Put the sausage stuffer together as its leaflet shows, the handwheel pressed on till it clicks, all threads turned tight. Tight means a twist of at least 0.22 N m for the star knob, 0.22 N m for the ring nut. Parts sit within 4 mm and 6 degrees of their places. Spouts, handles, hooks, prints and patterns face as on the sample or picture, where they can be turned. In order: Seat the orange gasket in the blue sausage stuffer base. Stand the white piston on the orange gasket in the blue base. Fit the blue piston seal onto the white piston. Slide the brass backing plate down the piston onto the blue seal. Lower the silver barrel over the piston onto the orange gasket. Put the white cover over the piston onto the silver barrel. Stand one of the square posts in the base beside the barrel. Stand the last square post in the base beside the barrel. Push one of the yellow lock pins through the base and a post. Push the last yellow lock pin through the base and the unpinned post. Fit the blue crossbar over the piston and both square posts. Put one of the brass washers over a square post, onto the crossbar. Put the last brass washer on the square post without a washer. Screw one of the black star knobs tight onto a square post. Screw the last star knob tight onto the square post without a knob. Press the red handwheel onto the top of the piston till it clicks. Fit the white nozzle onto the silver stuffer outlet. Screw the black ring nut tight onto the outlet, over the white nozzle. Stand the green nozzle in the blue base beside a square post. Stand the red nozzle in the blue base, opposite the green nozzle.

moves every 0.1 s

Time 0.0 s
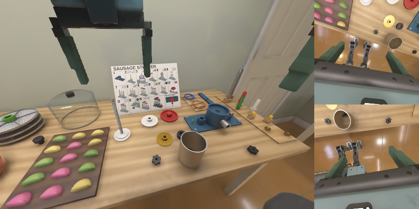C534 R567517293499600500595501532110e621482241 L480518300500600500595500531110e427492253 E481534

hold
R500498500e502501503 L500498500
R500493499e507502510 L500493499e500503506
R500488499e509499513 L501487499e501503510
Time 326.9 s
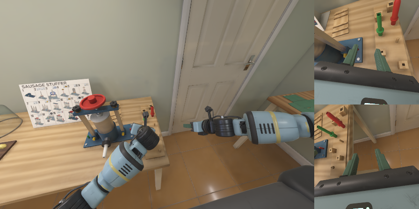C540 R545624349459569559591526533044e627547285 L474622348470560574591542503044e437611255 E488540

hold
hold
hold
hold
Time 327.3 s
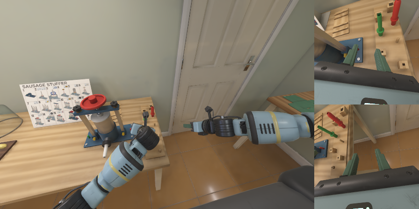C540 R545623349459569559591526533044e628547285 L474622348470560574591541503044e438611256 E488540

hold
hold
hold
E512500
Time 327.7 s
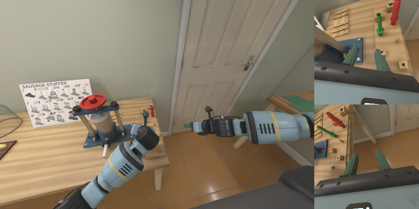C540 R546623349459569559591526533044e628547285 L474622348470560574591541503044e437611256 E488540

E538500
E568500
E588500
E586500
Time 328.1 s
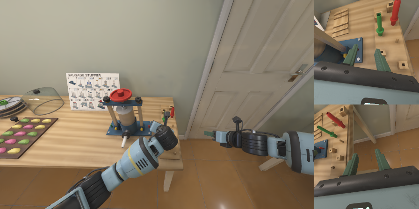C540 R577623332477569568596526506044e638547247 L509622350492560579588541478044e448611272 E504540

E563500
hold
hold
hold
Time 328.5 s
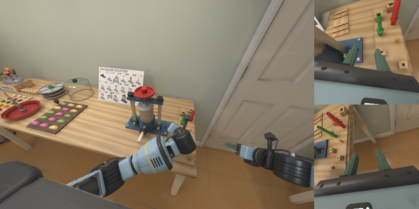C540 R593623318488569571596526490044e640547224 L529622347505560580583541463044e455611280 E514540

hold
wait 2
L506498508497502497500
L512497518494504494500
L519495528490507490500
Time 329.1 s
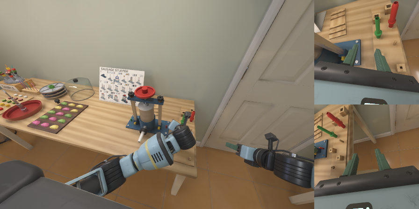C540 R594623317489569571596526490044e640547224 L531621351510563577584536459044e457609282 E514540

L525495535487509487500
L527492538486510486500
L526492536486509486500
L521493530489508488500
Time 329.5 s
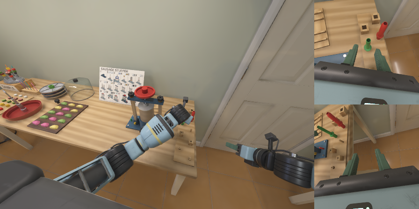C540 R594623317489569571596526490044e640547224 L542618367533573560582510443044e464599290 E514540

L516495522492506492500
L508497512496503496500
L503498503499501498500
hold
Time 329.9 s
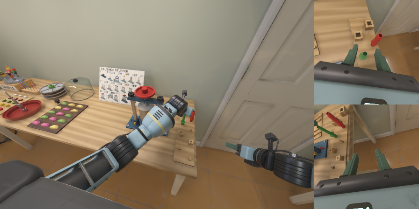C540 R594623317489569571596526490044e639547224 L547617372542574553579499439044e467593294 E514540

hold
L499508500
L499516500
L499523500
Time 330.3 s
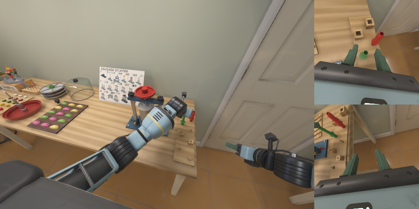C540 R594623317489569571596526490044e640547224 L546620372542574553579499439044e467594293 E514540

L500524500
L500521500
L500514500
L500507500
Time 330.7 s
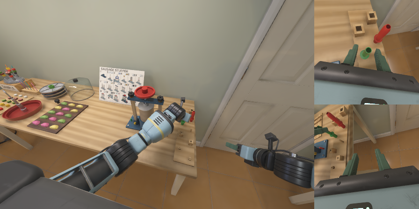C540 R594623317489569571596526490044e640547224 L546629373542574553579499439044e467596291 E514540

hold
hold
L500500500500500500460
L500500500500500500460
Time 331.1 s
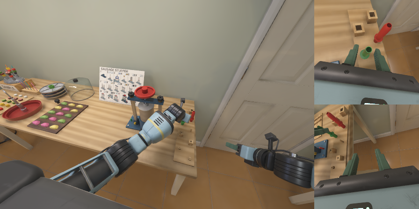C540 R594623317489569571596526490044e640547224 L546629373542574553579499439034e467596291 E514540

L500500500500500500466
hold
hold
hold
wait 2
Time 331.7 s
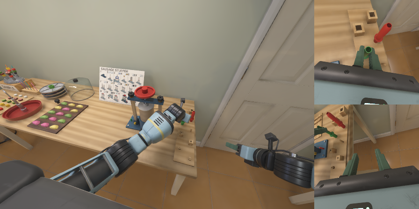C540 R594623317489569571596526490044e640547224 L546630373542574553579499439014e467596291 E514540

L500493500
L500486500
L500478500
L499474498
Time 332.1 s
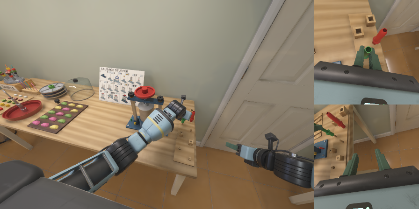C540 R594623317489569571596526490044e640547224 L546622372542574553579499439014e467595292 E514540

L497468490e494498506
L495463480499499500500
L493462469
L490463461500499501500
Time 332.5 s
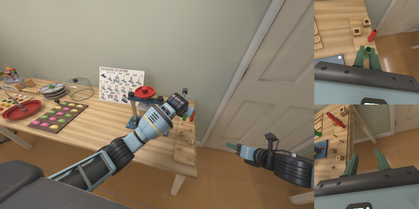C540 R594623317489569571596526490044e640547224 L544607362542574553579499439014e463596293 E514540

L486466460500498501500
L482469463
L475475471500498500500
L467480478
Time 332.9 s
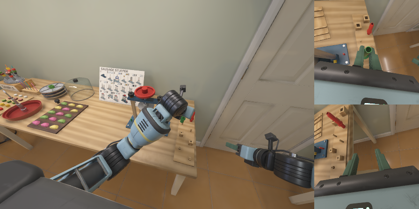C540 R594623317489569571596526490044e639547224 L534594347540574555581499441014e459601290 E514540

L459487487499498500500
L452492494
L446497499500498500500
L443500503
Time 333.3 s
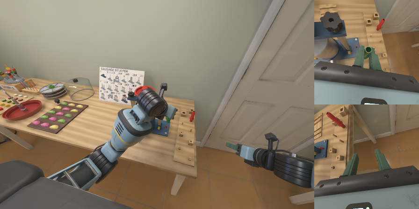C540 R594623317489569571596526490044e640547224 L513591345539574555582499443014e447605289 E514540

L442501504500498501500
L441500505
L441500505500498500500
L441501505
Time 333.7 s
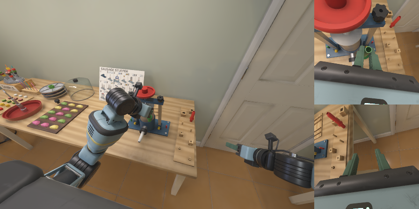C540 R594623317489569571596526490044e640547224 L487591347537574557584500445014e429609286 E514540

L441501504499499500500
L442500504500498500500
L445501506500498501500
L449504508500498501500
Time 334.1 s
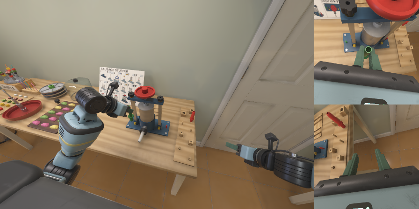C540 R594623317489569571596526490044e640547224 L462591349536574557585500447014e411609280 E514540

L457509513
L468514519500498500500
L480521526
L490527532500498500500
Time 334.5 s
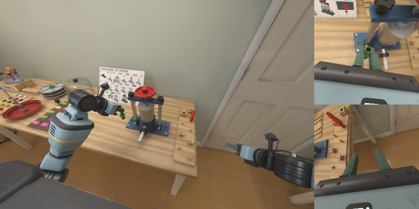C540 R594623317489569571596526490044e640547224 L450599358535574558586500449014e403609276 E514540

L499532537
L506535540501498500500
L509535539501498500500
L510534535500498500500
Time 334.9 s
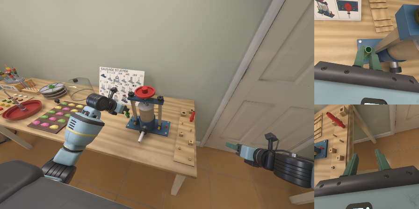C540 R594623317489569571596526490044e640547224 L452613375533574559587499451014e408609278 E514540

L507526522
L504517508
L502508501
L501503500
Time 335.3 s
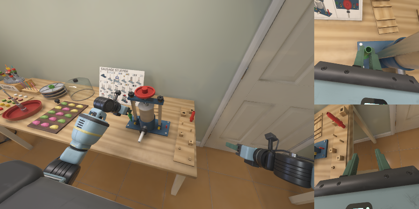C540 R594623317489569571596526490044e640547224 L453620379533574559588499452014e412609280 E514540

hold
hold
hold
L500502500
L501504501
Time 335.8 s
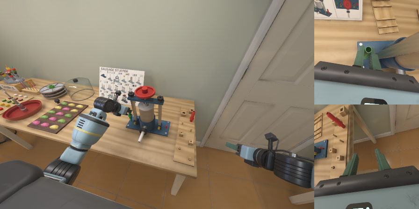C540 R594623317489569571596526490044e640547224 L453621379533574559588499452014e412609280 E514540

L501505501501500500500
L501505500
L500505500
L500505500
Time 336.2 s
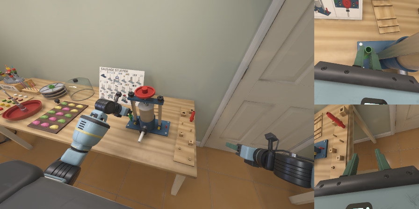C540 R594623317489569571596526490044e640547224 L454623380533573560588500452014e412610279 E514540

L500506500
L500506500
L500506500
L500506500
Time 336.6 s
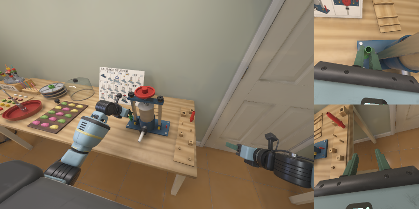C540 R594623317489569571596526490044e640547224 L454625379533573560588500452014e412611278 E514540

L500506500
L500505500
L500505500
L500505500
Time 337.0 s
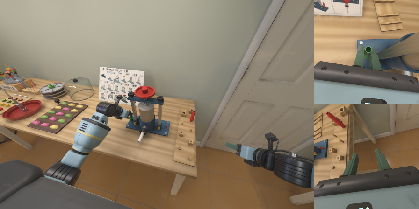C540 R594623317489569571596526490044e640547224 L454628380533573560588500452014e412611277 E514540

L500505500
L500505500
L500506500
L500500500
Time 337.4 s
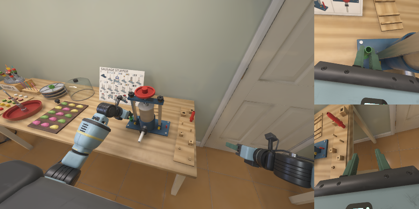C540 R594623318489569571596526490044e640547224 L454629380533573560588500452014e412612277 E514540

hold
hold
hold
hold
hold
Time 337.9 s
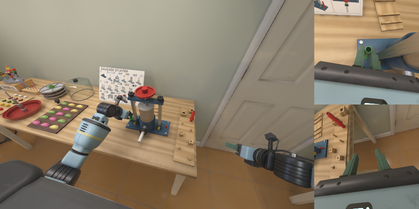C540 R594623317489569571596526490044e640547224 L454628380533573560588500452014e412611277 E514540

L500500500500500500515
hold
hold
hold
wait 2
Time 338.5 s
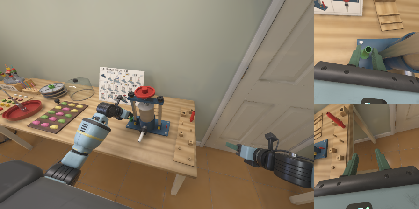C540 R594623317489569571596526490044e640547224 L454629379533573560588500452029e412611277 E514540

R497498507500500499500 L498496496
R492495515500499498500 L496491492
R485492529499498497500 L493485487499500500500
R479490540498497495500 L492480481498499501500
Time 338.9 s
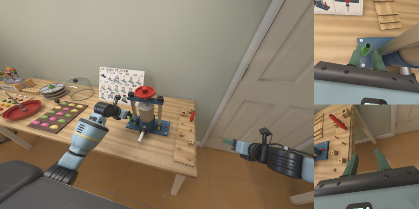C540 R590622324489570571597523492044e637546232 L452625376533574559588500452029e410612276 E514540

R476490548499497494500e476485552 L494476471495497502500
R474492552499497494500 L497474462492495503500
R474496553498497493500 L500474457489494504500
R473498553498497493500 L501474456488494505500
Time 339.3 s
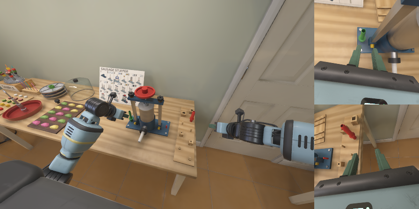C540 R579619346493572569599514496044e624541255 L451614361526581553591499458029e406611274 E514540

R473499553499496494500 L501477462490495504500
R474500553499496494500e455504540 L501483471492496503500e491490509
R475501551499497493500 L501491484e489490507
R477501546499497494500 L500497495498499500500
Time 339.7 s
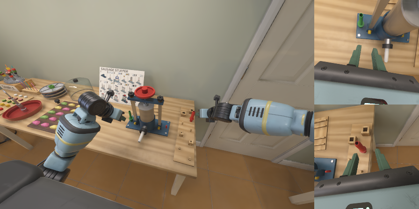C540 R568619369496575567600504501044e603541273 L451606348519587545593499464029e403608277 E514540

R483499534500498496500
R490500521500499498500
R496501510
hold
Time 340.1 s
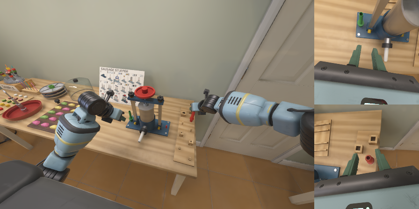C540 R562619380497575566600500504044e592544280 L451606348519587545593498464029e404608277 E514540

hold
hold
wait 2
R501501500500500499500
hold
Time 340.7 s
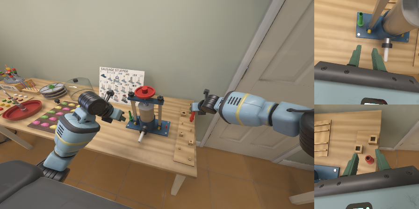C540 R562619380498575566600500503044e592544280 L451606348519587545593498464029e404608277 E514540

hold
hold
R500507500
R500515499
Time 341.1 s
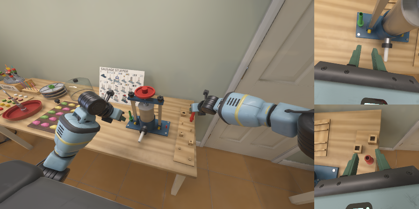C540 R562621380498575566600499503044e592545280 L451606348519587545593498464029e404608277 E514540

R500523499
R500524500
R500520500
R500513500e499515499
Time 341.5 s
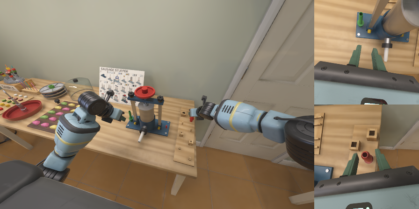C540 R562630380498575566600500503044e590552280 L451606348519587545593498464029e404608277 E514540

R500507500
R500503500
hold
hold
hold
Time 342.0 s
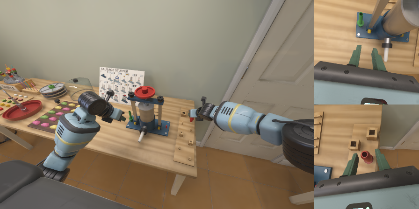C540 R562631380498575566600500503044e590555280 L451606348519587545593498464029e404608277 E514540

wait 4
R500500500500500501460
R500500500500500501460
R500500500500500500460
R500500500500500500473
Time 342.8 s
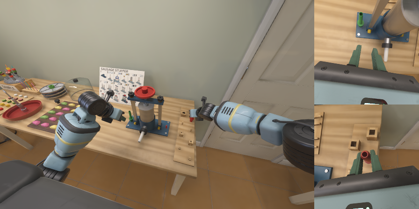C540 R562631380498575566600500503020e590555280 L451606348519587545593498464029e404608277 E514540

hold
hold
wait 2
R500494500
R500487500
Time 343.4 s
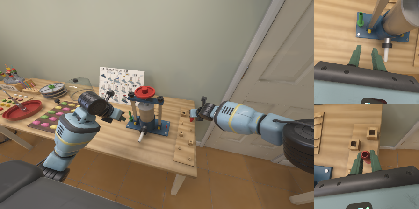C540 R562630380497575566600500503019e590554280 L451606348519587545593498464029e404608277 E514540

R500480500
R498477499
R492475497
R482478494e499481502
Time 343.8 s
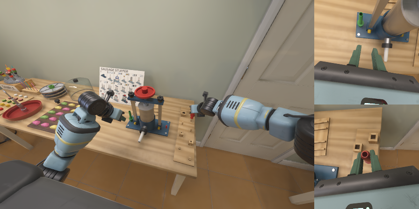C540 R561621379497575566600500504019e593548279 L451606348519587545593498464029e404608277 E514540

R467487489
R455496485
R448501483500501500500
R449501483e478498508
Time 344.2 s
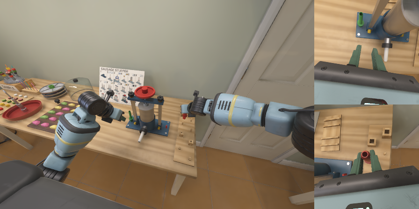C540 R543617373498575566600500503019e588544281 L451606348519587545593498464029e404608277 E514540

R449501482e475497508
R449501483e473499508
R452503484e473503507
R460505486e476505506
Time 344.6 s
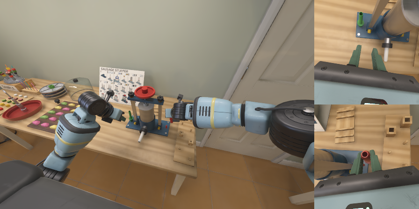C540 R522618366498575566600500502019e577544285 L451606348519588544593498464029e404608277 E514540

R476507492
R492511497
R500506500
hold
